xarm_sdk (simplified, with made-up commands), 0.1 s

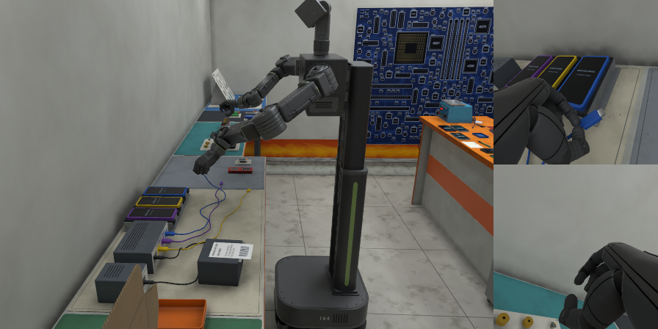R 503 -377 198, 50 -20 -84, 73 -41 54, 7, tips 15 25 91, 15 53 92, 6 37 62, -8 34 55, -18 33 50. L 546 220 86, 27 -24 -93, -67 -74 0, 0, tips 14 -30 90, 16 -43 91, 6 -38 53, -9 -36 47, -18 -35 42. Base. Camera 291 1730 681, 4 -94 -34, -100 -4 -1
right.set_servo_cartesian([503.4, -377.1, 198.1, 147.2, -3.4, 63.0])
right.set_gripper_position(74)
right.move_thumb(14.7, 25.4, 90.6)
right.move_index(14.7, 53.3, 91.5)
right.move_middle(5.5, 36.6, 62.1)
right.move_ring(-8.2, 34.3, 55.1)
right.move_little(-18.3, 32.6, 49.9)
left.set_servo_cartesian([545.8, 219.8, 86.3, -179.8, -21.1, -42.0])
left.set_gripper_position(0)
left.move_thumb(14.4, -30.3, 90.3)
left.move_index(16.0, -42.7, 91.5)
left.move_middle(5.8, -37.9, 52.6)
left.move_ring(-8.8, -35.6, 47.3)
left.move_little(-18.3, -35.0, 42.4)
base.move(0.0, 0.0, 0.0)

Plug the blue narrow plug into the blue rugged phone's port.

right.set_servo_cartesian([503.4, -377.3, 197.9, 147.3, -3.3, 62.9])
right.set_gripper_position(76)
right.move_thumb(14.6, 25.3, 90.5)
right.move_index(15.0, 53.8, 91.6)
right.move_middle(5.5, 36.6, 62.2)
right.move_little(-18.1, 32.6, 50.0)
left.set_servo_cartesian([542.9, 262.1, 79.2, -179.7, -14.2, -31.0])
left.move_thumb(15.6, -39.9, 85.2)
left.move_index(18.1, -33.7, 85.4)
left.move_middle(5.8, -37.9, 52.5)
left.move_ring(-9.1, -35.8, 47.3)
left.move_little(-17.7, -34.2, 43.0)
base.move(0.0, 0.3, 0.0)
